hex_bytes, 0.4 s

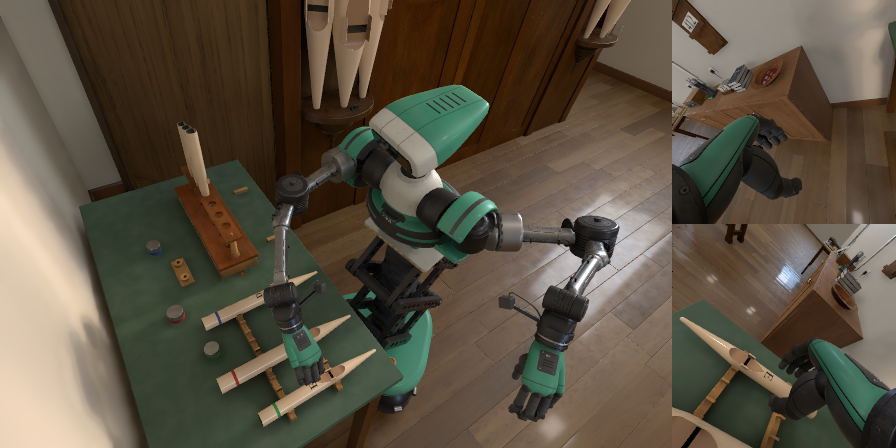R -12 965 458, -2 100 2, 59 3 -81, 42, tips 15 18 125, 22 75 126, 4 75 125, -13 76 122, -28 78 110. L 431 811 337, -1 100 1, 33 0 94, 62, tips 15 -9 125, 21 -85 126, 4 -86 125, -12 -86 122, -26 -84 111. Base. Camera 1093, 4 70 71, 100 -6 0

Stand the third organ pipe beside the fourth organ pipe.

80F8E99AD8028258198E28008008008008008008008008008008008008008008008008008008008008005BA800800800800800800800800800800800800800800800800800800
